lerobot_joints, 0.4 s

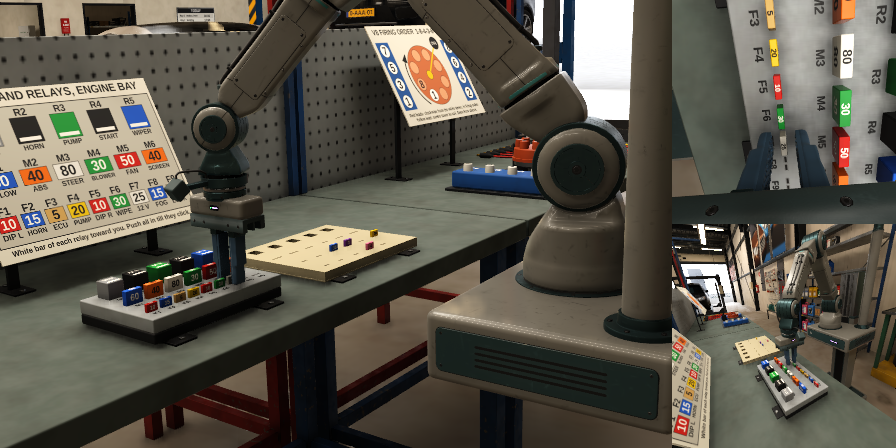R joints -17 35 8 104 -7 42 -61, 525 194 904, 0 0 -100, 100 -2 0, 20. Torso joints 525. Base. Camera -342 1062 1247, 59 -78 -22, -80 -60 -4
{"j1.pos": -16.8, "j2.pos": 34.7, "j3.pos": 7.7, "j4.pos": 104.5, "j5.pos": -6.8, "j6.pos": 41.5, "j7.pos": -60.7, "grip.pos": 19, "t1.pos": 524.7, "forward.pos": 0.0, "left.pos": 0.0, "turn_left.pos": 0.0}

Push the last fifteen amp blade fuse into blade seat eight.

{"j1.pos": -16.4, "j2.pos": 33.1, "j3.pos": 8.0, "j4.pos": 104.4, "j5.pos": -6.6, "j6.pos": 43.1, "j7.pos": -61.0, "grip.pos": 18, "t1.pos": 524.8, "forward.pos": 0.0, "left.pos": 0.0, "turn_left.pos": 0.0}
